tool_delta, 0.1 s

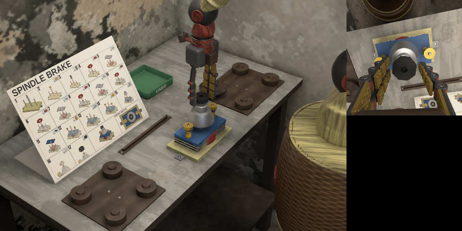R 78 899 1354, 0 100 0, -71 0 -70, 58. Base. Camera 1072, 0 58 81, 100 1 0

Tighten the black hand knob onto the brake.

R501501499500500495476 B500500500
